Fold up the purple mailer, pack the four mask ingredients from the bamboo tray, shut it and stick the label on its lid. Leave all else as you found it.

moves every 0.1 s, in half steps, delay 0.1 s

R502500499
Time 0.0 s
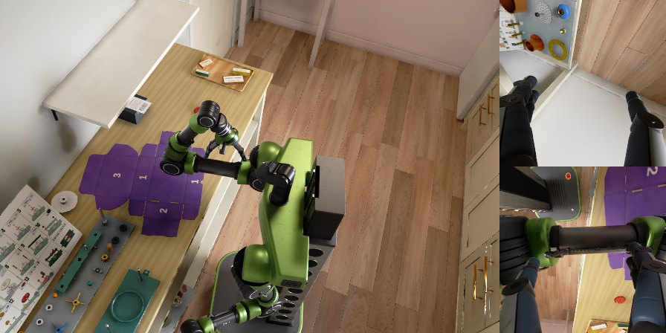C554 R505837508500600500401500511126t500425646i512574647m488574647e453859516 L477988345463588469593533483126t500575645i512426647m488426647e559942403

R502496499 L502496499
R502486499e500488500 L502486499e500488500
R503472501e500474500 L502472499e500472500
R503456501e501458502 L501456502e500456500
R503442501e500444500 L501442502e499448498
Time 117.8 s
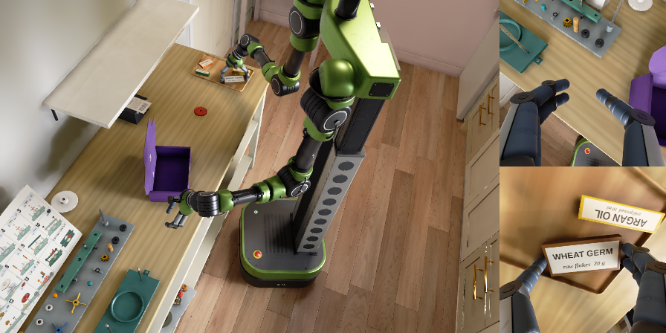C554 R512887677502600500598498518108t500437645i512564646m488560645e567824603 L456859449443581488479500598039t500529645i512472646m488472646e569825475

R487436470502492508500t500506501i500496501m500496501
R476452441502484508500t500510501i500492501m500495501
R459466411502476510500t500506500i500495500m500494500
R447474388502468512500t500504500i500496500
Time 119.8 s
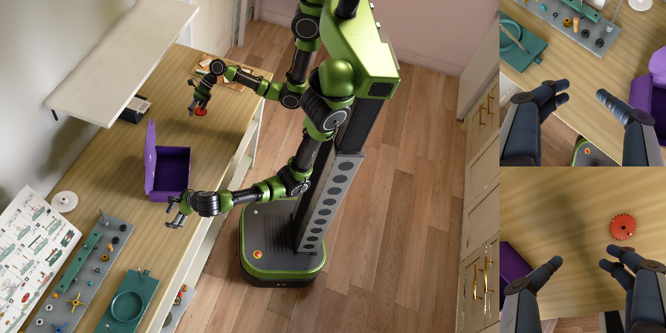C554 R468865592477597500552512584057t500462646i512542647m488531647e574825590 L456859449443581488479500598039t500529645i512472646m488472646e569825475

R436494370502470490500t500505500i500495500m500495500
R444498366502470490500t500505500i500495500m500495500
R456500363502470488500t500505500i500495500m500495500
R470502359502470488500t500506500i500495500m500495500
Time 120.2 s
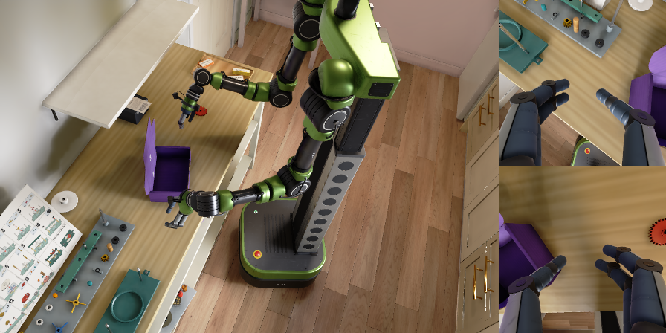C554 R457864571482598499537508592046t500468646i512537647m488525647e559824589 L456859449443581488479500598039t500529645i512472646m488472646e569825475

R482504357502472488500t500506500i500495500m500495500
R492506356502472488500t500506500i500495500m500495500
R496506356502472488500t500506500i500495500m500495500
R498506356502470488500t500506500i500494500m500495500
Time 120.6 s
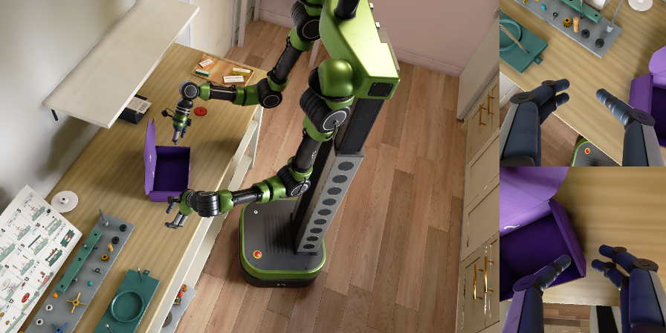C554 R453865545490599498521504598032t500475646i512531647m488519647e545820582 L456859448443581488479500598039t500529645i512472646m488472646e569825475

R498506356502470488500t500506500i500494500m500495500
R498510364502472490500t500506500i500494500m500495500
R500516378502474490500t500506500i500494500m500494500
R501530402502480492500t500506500i500494500m500494500
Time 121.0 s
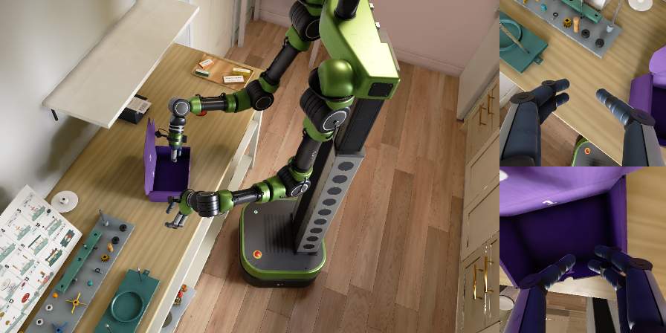C554 R452867525496600499506501600021t500481646i512525647m488514647e536816575 L456859448443581488479500598039t500529645i512472646m488472646e569825475

R500546426500486494500t500506500i500494500m500494500
R501570452t500506500i500494500m500494500
R501598472t500506500i500494500
R502604486t500506500i500494500
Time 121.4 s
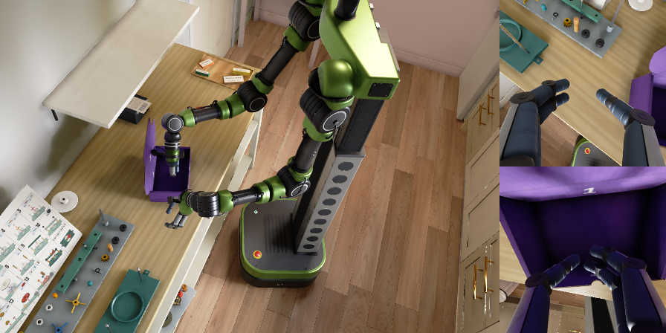C554 R452875510500600500497500600005t500489646i512517647m488506647e528810566 L456859448443581488479500598039t500529645i512472646m488472646e569825475

R504588494i500494500
R502554500i500494500
R502526502i500494500
R502508502i500494500
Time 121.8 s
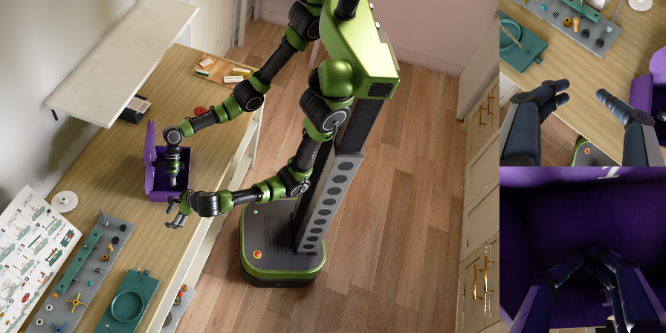C554 R452889508501600500497500600000t500494646i512511647m488505647e525807564 L456859448443581488479500598039t500529645i512472646m488472646e569825475

Rt500501499i500498499m500498499
Rt500505498i500497498m500496498
Rt500508496i500496497m500493497
R504498504t500510496i500494498m500492497
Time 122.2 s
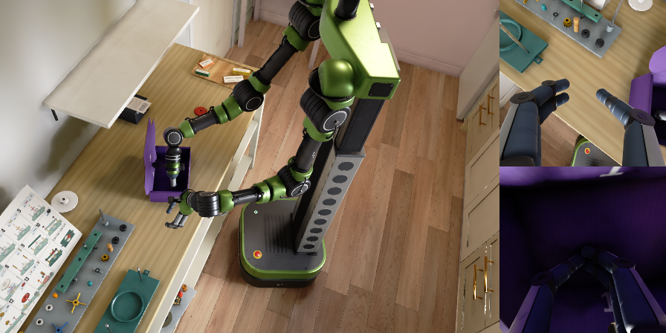C554 R452889508500600500497500600000t500495645i512507646m488505647e525807564 L456859448442581488479500598039t500529645i512472646m488472646e569825475

R504472504t500492503i500510504m500509503
R504442504t500459507i500536507m500542506
R502410506t500438503i500556503m500564501
R502398512t500444499i500548500
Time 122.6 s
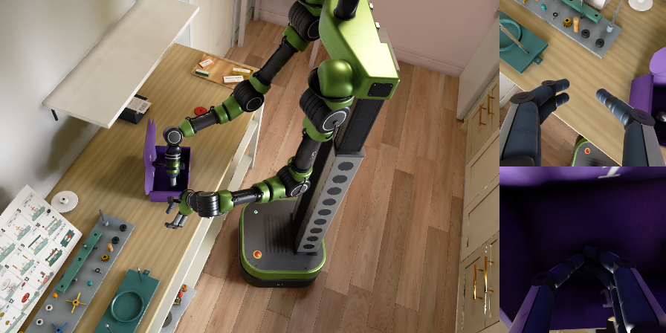C554 R452885508500600500497500600030t500476651i512524651m488524652e527809565 L456859448443581488479500598039t500529645i512472646m488472646e569825475

R501406520t500463494i500537494m500536494
R501424530500502502500t500483495i500520495
R503448546500506502500
R504464564498512504500
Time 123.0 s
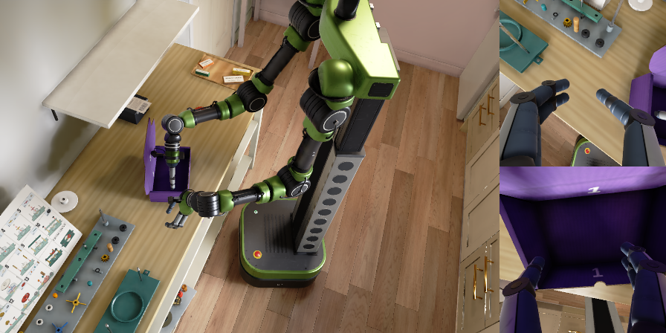C554 R452871511500600499497501600121t500430647i512567648m488569648e529811567 L456859448443581488479500598039t500529645i512472646m488472646e569825475

R505476586498518508500
R507484606498522510500
R506490620498524510500
R506492626498524510500
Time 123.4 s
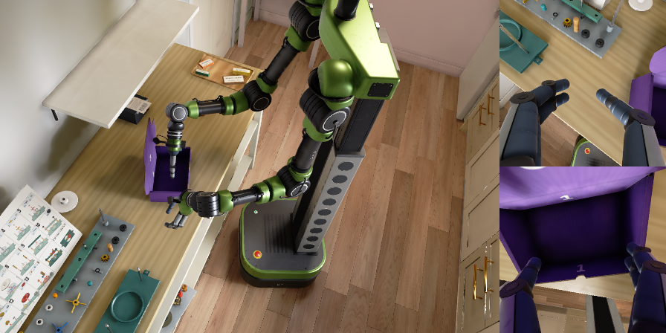C554 R452867523496600499505502600126t500428646i512571647m488571647e536816574 L456859448443581488479500598039t500529645i512472646m488472646e569825475

R506492626498526510500
R506492626498526510500
R506492626498526510500
R510492626498524510500
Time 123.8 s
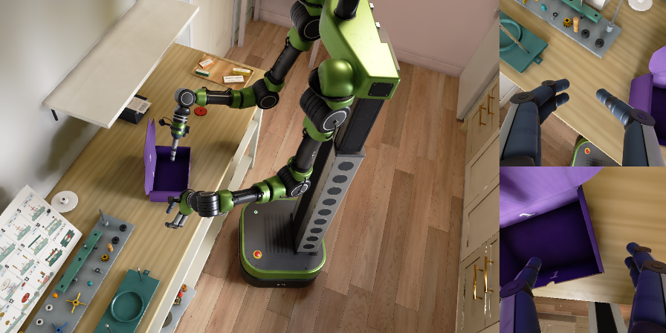C554 R453865545489599498521505598126t500428646i512571647m488571647e547821584 L456859448443581488479500598039t500529645i512472646m488472646e569825475

R516492625498524510500
R524494623498524510500
R536496621498526510500
R547498617498526512500
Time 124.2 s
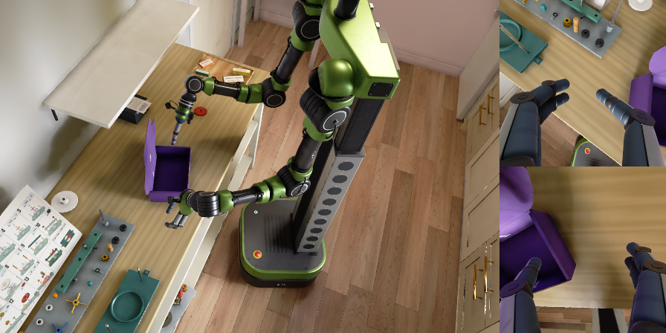C554 R455864565484599497534508594126t500428646i512571647m488571647e557824589 L456859448443581488479500598039t500529645i512472646m488472646e569825475

R553498614498526512500
R557500612498524510500
R559504612498526506500
R559508612496528502500
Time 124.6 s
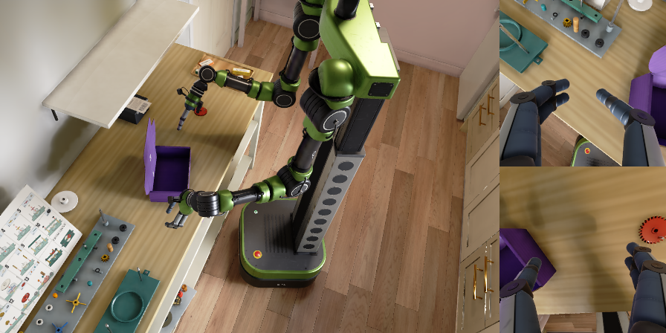C554 R462864582478597498545512589126t500428646i512571647m488571647e567825590 L456859449442581488479500598039t500529645i512472646m488472646e569825475

R559512612496530500500
R557516610494530496500
R557518610494530496500
R557518610494530494500
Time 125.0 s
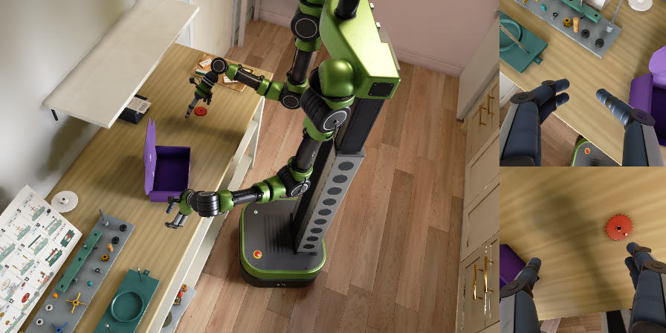C554 R472866602477597499560515579126t500428646i512571647m488571647e577825588 L456859448443581488479500598039t500529645i512472646m488472646e569825475

R559518610496530494500
R559518610496530494500
R559518610496530494500
R559518610494532494500
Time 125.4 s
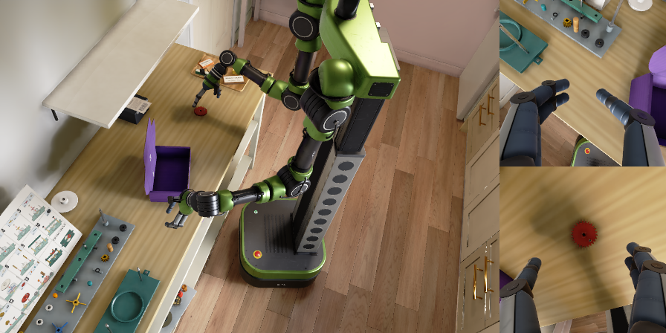C554 R480869618480598499571515569126t500428646i512571647m488571647e578825587 L456859449443581488479500598039t500529645i512472646m488472646e569825475

R557516612496532492500
R557516612498532490500
R557516612498530488500
R557516610498530488500
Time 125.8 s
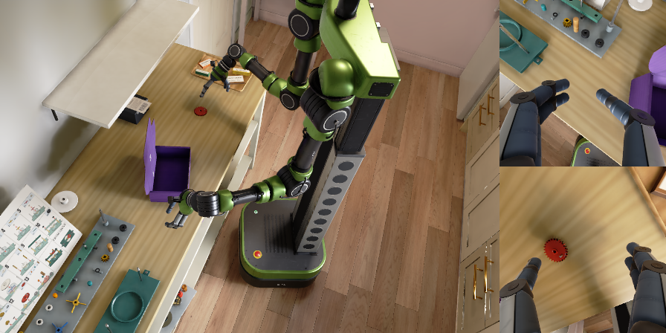C554 R489872636483599499582514555126t500428646i512571647m488571647e576825587 L456859449443581488479500598039t500529645i512472646m488472646e569825475

R557516610498530486500
R557516610498532486500
R557516610498532486500
R557516610498532488500
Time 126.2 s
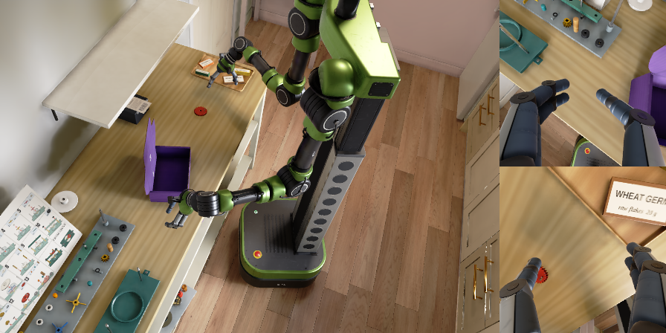C554 R498875654490600500591509540126t500428646i512571647m488571647e572825592 L456859449443581488479500598039t500529645i512472646m488472646e569825475

R555514606500530488500
R551516596500528488500
R538520571500520490500
R525526545500512494500
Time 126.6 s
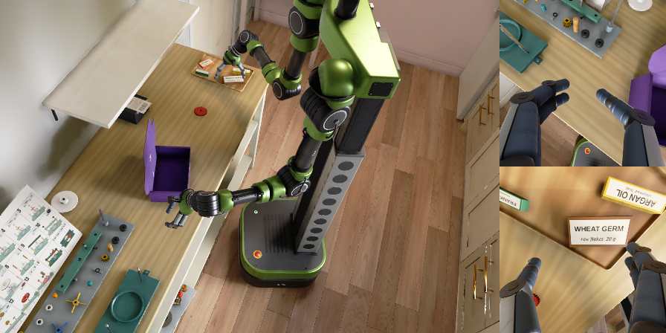C554 R507878671497600500597503523126t500428646i512571647m488571647e568824600 L456859449443581488479500598039t500529645i512472646m488472646e569825475

R511520520
R506512508
hold
hold
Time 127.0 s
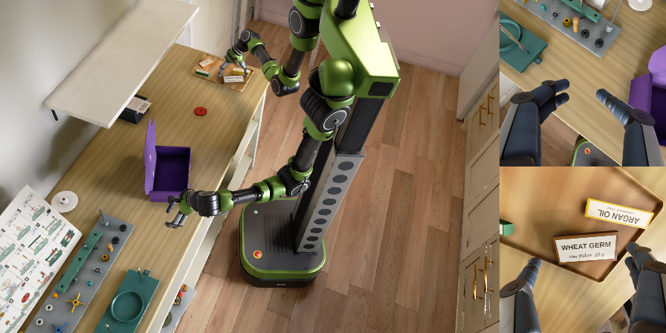C554 R510881677500600500598500518126t500428646i512571647m488571647e567824603 L456859449443581488479500598039t500529645i512472646m488472646e569825475

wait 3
R502498498
hold
hold
R506514502500492500500t500501500i500499500
R510530506500484500500t500505502i500496501m500497501
R510544506t500501500i500499500m500499500
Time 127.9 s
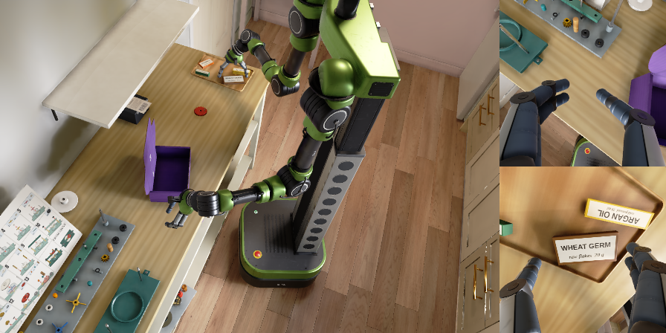C554 R510882677500600500598500519126t500428646i512571647m488571647e567824603 L456859449443581488479500598039t500529645i512472646m488472646e569825475

R506546504500490500500t500505502i500497501m500496501
R504534502t500508502i500494502m500494502
Rt500499500i500501500m500501500
Rt500501500i500498500m500499500
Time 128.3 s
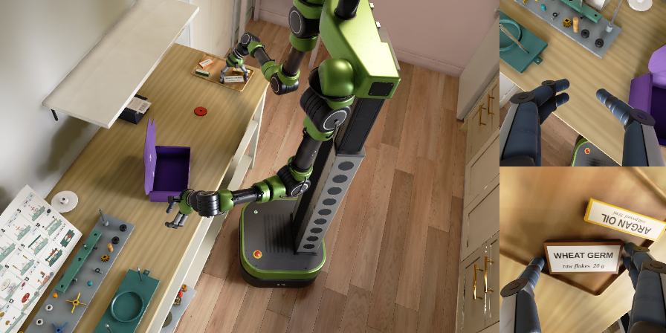C554 R511889678500600500597500526118t500433647i512568648m488568648e566824605 L456859449443581488479500598039t500529645i512472646m488472646e569825475

Rt500505501i500495501m500496501
Rt500509502i500493502m500493502
Ri500494501
Rt500507501i500494501
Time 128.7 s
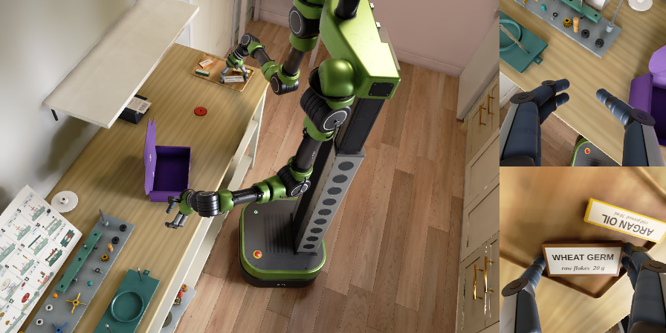C554 R511889678500600500597500526112t500436648i512565648m488566649e566823606 L456859449443581488479500598039t500529645i512472646m488472646e569825475

R502498498t500505501m500495501
hold
Rt500505500i500494501m500495500
R502498500
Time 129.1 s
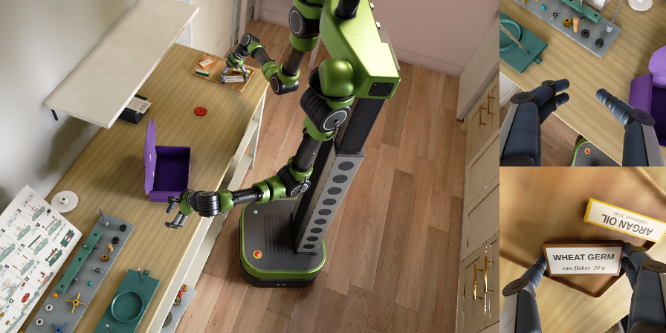C554 R511889678500600500597500526109t500438648i512564648m488563649e566824605 L456859449443581488479500598039t500529645i512472646m488472646e569825475

Ri500493501
Rt500507501i500492501m500497500
Rm500496500
Rt500508501
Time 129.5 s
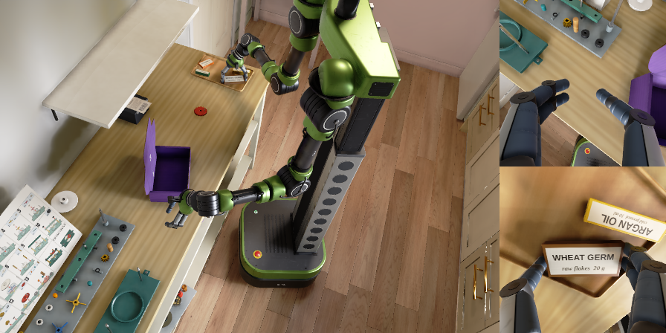C554 R511889678500600500597500526107t500438647i512563648m488562648e566824605 L456859449443581488479500598039t500529645i512472646m488472646e569825475

Ri500492501
Rm500496501
Ri500491501m500495501
hold
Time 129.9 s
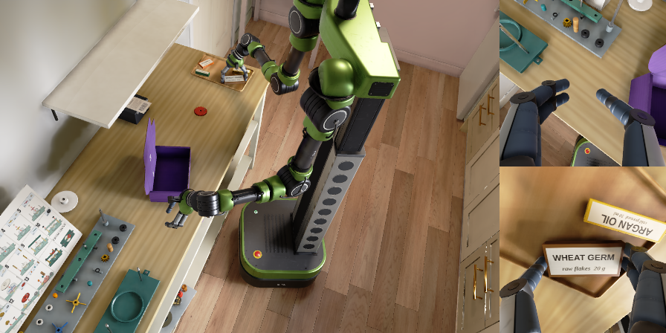C554 R511889678500600500597500526107t500439647i512564648m488562648e566824605 L456859449443581488479500598039t500529645i512472646m488472646e569825475

R500492498
R500482498
R500458496
R498436492
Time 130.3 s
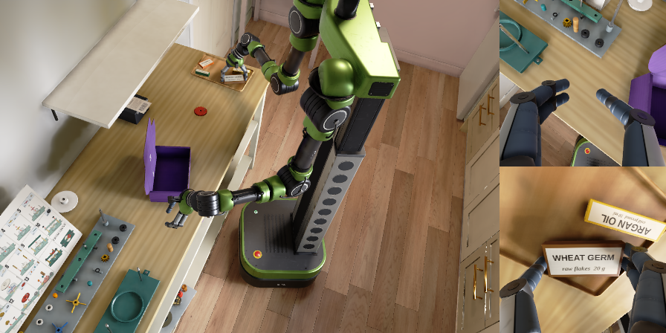C554 R511887678500600500597500525107t500439647i512563647m488562648e566824605 L456859449443581488479500598039t500529645i512472646m488472646e569825475

R491434476500494502500
R479446453502488504500
R464464423502478508500
R451474397502470512500
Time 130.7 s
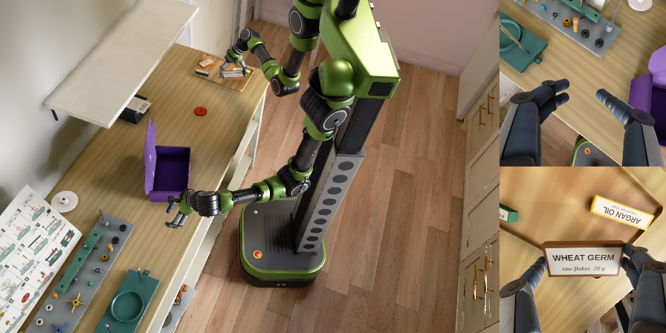C554 R508878672498600501595502531107t500439647i512563647m488562648e568824601 L456859449443581488479500598039t500529645i512472646m488472646e569825475

R441478380502466514500
R440478372502464514500
R438478370502464514500
R438480370502464516500
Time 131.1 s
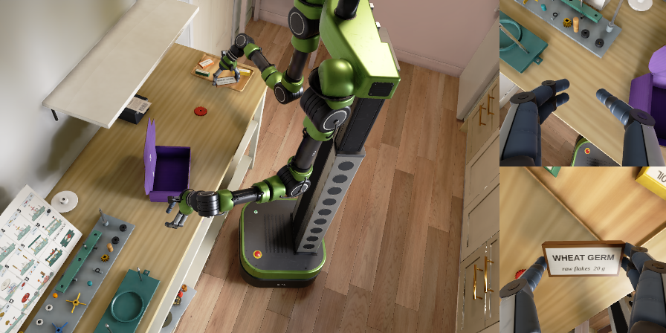C554 R499874655492600501588507546107t500439647i512563647m488562648e570825594 L456859449443581488479500598039t500529645i512472646m488472646e569825475

R438480370502464516500
R438480372502464514500
R438478370504464512500
R438478372504464508500
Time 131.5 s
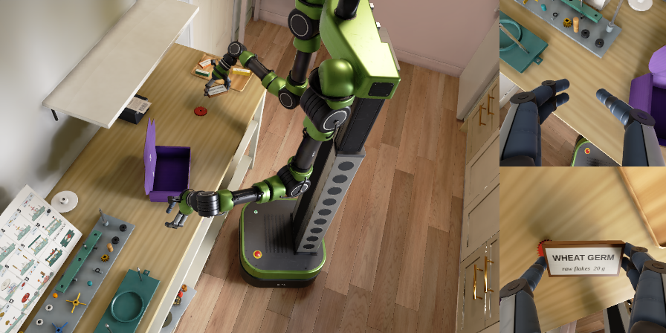C554 R489871634484599500576512563107t500439647i512563647m488562648e575825588 L456859449443581488479500598039t500529645i512472646m488472646e569825475

R438478370506464508500
R436478372506464506500
R436476372506464508500
R436476372506466508500
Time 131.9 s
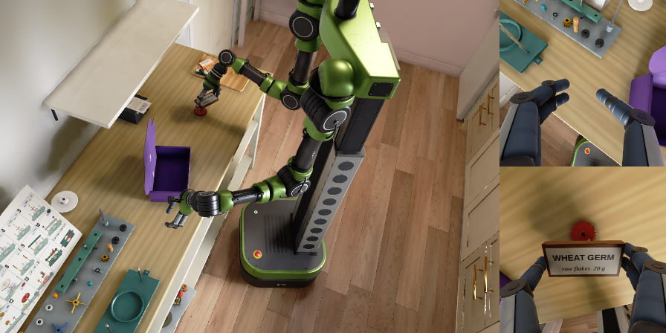C554 R477867610480598501560512579107t500439647i512563647m488562648e577825588 L456859449443581488479500598039t500529645i512472646m488472646e569825475

R436478372506466506500
R436482370506466506500
R436486372504466500500
R436490370502468496500
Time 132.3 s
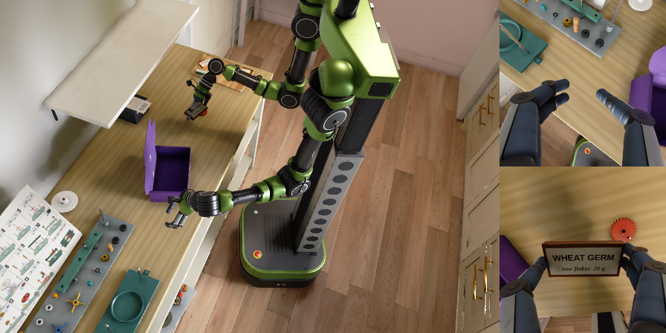C554 R468865592477597500545510589107t500439647i512563647m488562648e573825590 L456859449443581488479500598039t500529645i512472646m488472646e569825475

R436492370502470492500
R438496368502470490500t500508501i500490502
R450498364502472488500
R462502361502472488500
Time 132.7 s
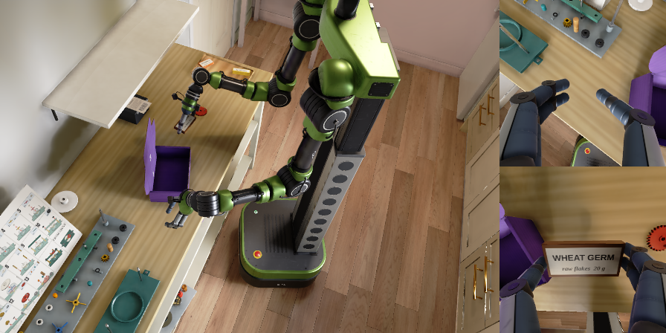C554 R457864571482598499530507595106t500439647i512563647m488562648e560824590 L456859449443581488479500598039t500529645i512472646m488472646e569825475

R476504357502472488500
R488504356502470488500 L504498500
R494506356502470488500
R498506356502472488500
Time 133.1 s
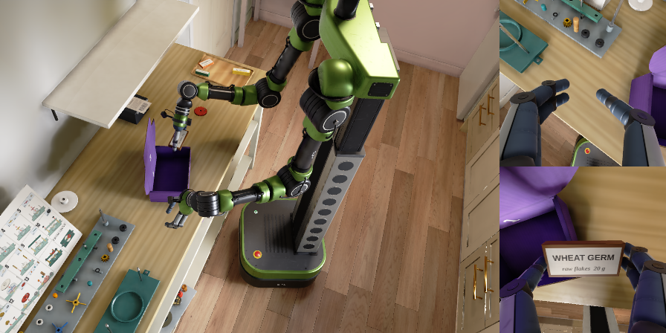C554 R453865548489599499514503599106t500439647i512563647m488562648e547821584 L456859448443581488479500598039t500529645i512472646m488472646e569825475

R498508356502472488500
R498508358502472490500
R498512370502474490500
R499518386502476490500
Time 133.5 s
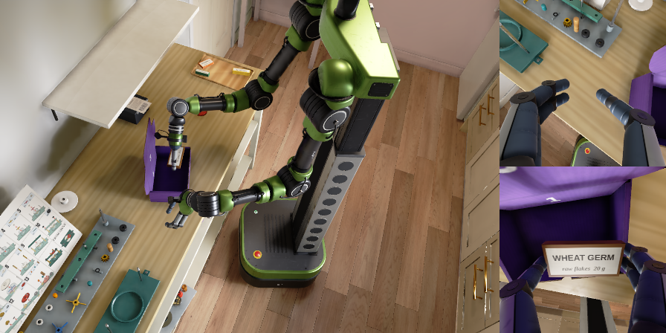C554 R452867524496600500499500600106t500439647i512563647m488562648e536816575 L456859448443581488479500598039t500529645i512472646m488472646e569825475

R501534414500482492500
R502552438500488496500
R503582462
R503604478
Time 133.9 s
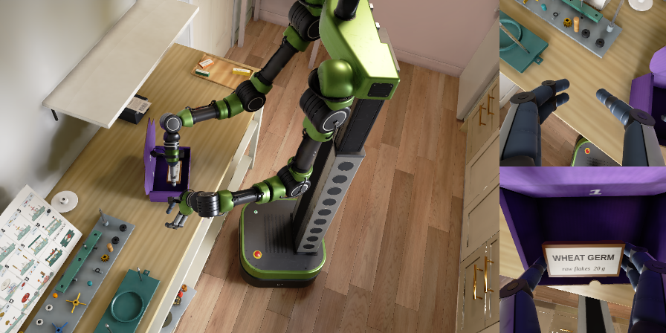C554 R452873510500600501489499599106t500439647i512563647m488562648e528810567 L456859448443581488479500598039t500529645i512472646m488472646e569825475

R502596490
R502572498
R502538500
hold
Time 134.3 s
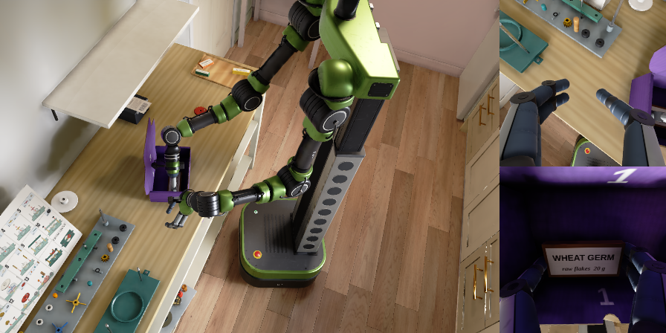C554 R452888508500600501488499599106t500439647i512563647m488562648e524806563 L456859448443581488479500598039t500529645i512472646m488472646e569825475

hold
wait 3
R502498504
R502498506
hold
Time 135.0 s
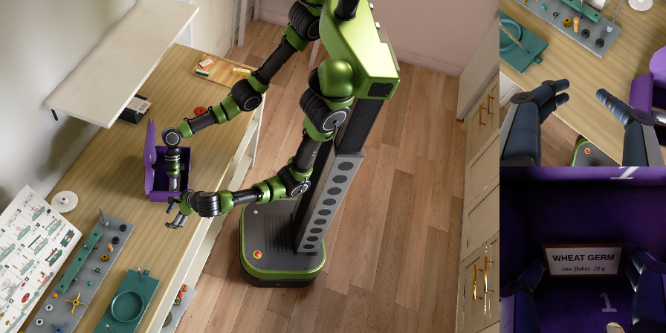C554 R452889508500600500488500599106t500439647i512563647m488562648e523806563 L456859448443581488479500598039t500529645i512472646m488472646e569825475

hold
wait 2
R502496502t500504501i500495501m500498500
R502486502t500501500i500500501m500500501
R502456502t500498500i500502500m500502500
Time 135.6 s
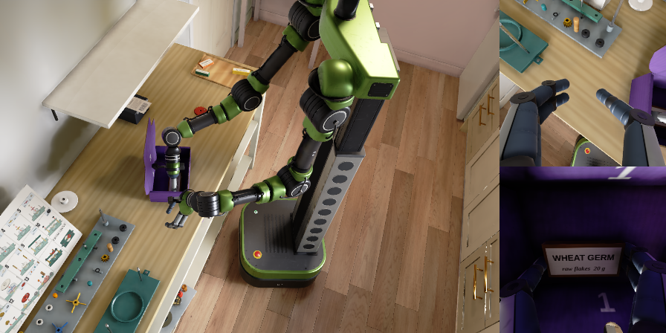C554 R452889508500600500488500599108t500439647i512564647m488563648e523806563 L456859448443581488479500598039t500529645i512472646m488472646e569825475

R502430502t500497500i500503500m500503500
R504434502t500496500i500503500m500503500
R504458502
Rt500496500m500502500
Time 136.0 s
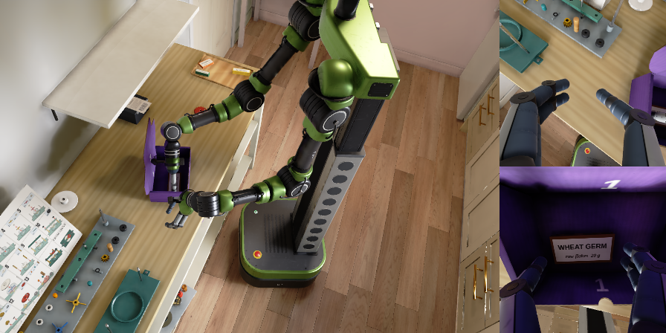C554 R452880508500600500488500599115t500435647i512568647m488566648e526808565 L456859448443581488479500598039t500529645i512472646m488472646e569825475

Rt500496499i500501499m500502499
Rt500496499m500502499
Rt500497499i500501499m500502499
R502480506t500507499i500493500m500494499
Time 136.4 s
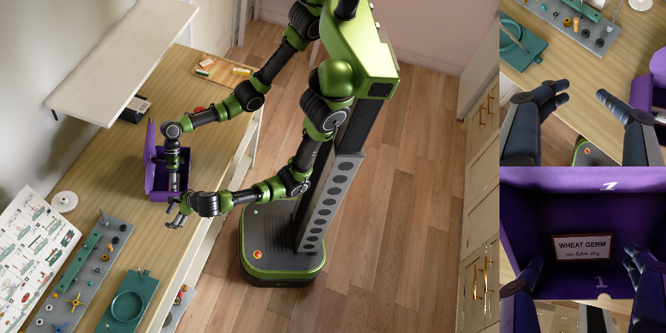C554 R452879508500600500488500599120t500431646i512569647m488568647e526808565 L456859448443581488479500598039t500529645i512472646m488472646e569825475

R502446512t500511499i500488500m500490499
R501426526500502502500t500509500i500493500m500493500
R503430540500504502500i500497500
R504450566500508506500t500502500i500498500m500497500
